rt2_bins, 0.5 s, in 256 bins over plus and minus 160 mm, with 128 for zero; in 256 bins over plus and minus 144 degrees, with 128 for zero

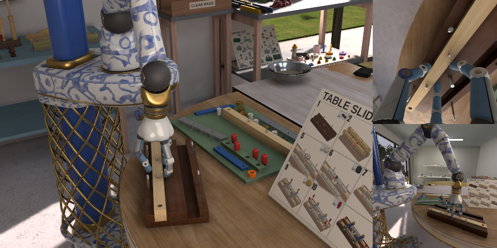R 367 -327 817, -6 -3 -100, 84 53 -7, 49, tips 0 -17 149, 31 25 147, -31 25 147. Base. Camera 937 -1207 1426, -43 80 -42, 89 45 -4

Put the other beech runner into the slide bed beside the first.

0 128 128 143 128 128 128 79 128 103 126 145 133 128 111 133 128 128 128 128
